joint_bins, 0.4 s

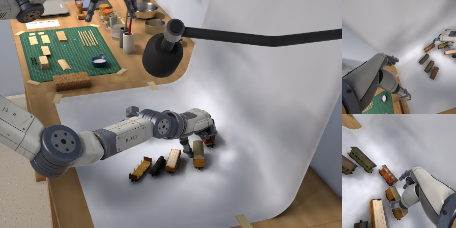R joints 51 24 -59 62 46 -20 5, 646 -70 46, 41 17 -90, 77 46 44, 48, tips 15 3 125, 15 89 125, 6 44 75, -9 40 66, -21 39 60. L joints 70 35 -31 108 50 -115 40, 480 174 311, 0 0 -100, -100 0 0, 96, tips 15 12 123, 21 -106 124, 4 -106 125, -13 -107 122, -28 -104 102. Torso joints 653. Camera 177 -1209 821, 28 82 -49, 95 -31 1

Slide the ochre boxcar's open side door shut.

122 132 135 141 116 122 136 128 128 128 128 128 128 128 128 128 128 128 128 128 128 128 128 128 128 128 128 128 128 128 255 128 128 128 128 128 128 128 128 128 128 128 128 128 128 128 128
